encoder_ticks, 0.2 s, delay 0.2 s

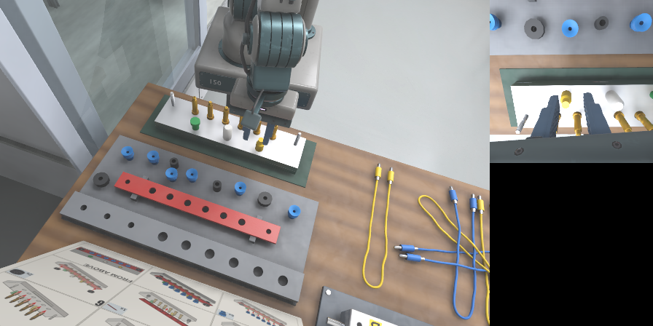R joints -9 10 4 123 -1 47 16, 434 80 92, 0 0 -100, -6 -100 0, 30. Torso joints 474. Camera 812 80 588, -53 -2 -85, -18 98 9
1950,2159,2091,3452,2036,2581,2236,30,474

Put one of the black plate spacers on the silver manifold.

2024,2291,2070,3334,2036,2566,2090,30,474
